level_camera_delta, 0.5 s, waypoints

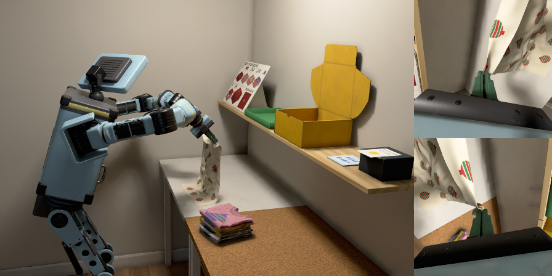R 45 506 1883, 66 73 16, 71 -68 19, 1. L -19 505 2129, 66 73 16, -71 68 -17, 3. Base. Camera 1636, 0 25 97, 100 -1 0

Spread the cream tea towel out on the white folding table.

R548548513499500505499 L548548513499500505503 B500500500
